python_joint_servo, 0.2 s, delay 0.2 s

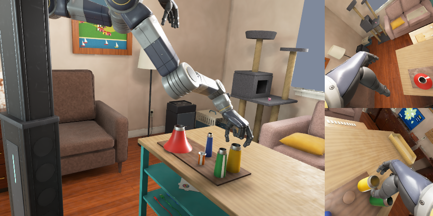R joints 53 39 -69 56 -1 -75 94, 500 -467 902, 0 0 -100, 11 -99 0, 59, tips 15 10 124, 24 84 125, 6 84 125, -10 40 66, -21 39 60. L joints -55 86 39 69 -61 -97 0, 564 -42 1380, 0 0 -100, -100 0 0, 96, tips 15 12 123, 21 -106 124, 4 -106 125, -13 -107 122, -28 -104 102. Torso joints 788. Camera -451 -765 1272, 78 57 -25, 60 -80 6
right.servo_j([0.921, 0.680, -1.208, 0.975, -0.019, -1.304, 1.647])
right.gripper.move(0.059)
right.move_thumb(0.015, 0.010, 0.124)
right.move_index(0.024, 0.084, 0.125)
right.move_middle(0.006, 0.084, 0.125)
right.move_ring(-0.010, 0.040, 0.066)
right.move_little(-0.021, 0.039, 0.060)
left.servo_j([-0.963, 1.499, 0.677, 1.205, -1.069, -1.701, 0.001])
left.gripper.move(0.096)
left.move_thumb(0.015, 0.012, 0.123)
left.move_index(0.021, -0.106, 0.124)
left.move_middle(0.004, -0.106, 0.125)
left.move_ring(-0.013, -0.107, 0.122)
left.move_little(-0.028, -0.104, 0.102)
torso.move(0.788)

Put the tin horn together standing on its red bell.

right.servo_j([0.826, 0.673, -1.182, 0.782, -0.029, -1.166, 1.712])
right.gripper.move(0.045)
right.move_thumb(0.015, 0.017, 0.124)
right.move_index(0.024, 0.076, 0.125)
right.move_middle(0.006, 0.076, 0.125)
right.move_ring(-0.011, 0.040, 0.066)
right.move_little(-0.021, 0.038, 0.059)
left.servo_j([-0.964, 1.499, 0.676, 1.206, -1.069, -1.702, 0.001])
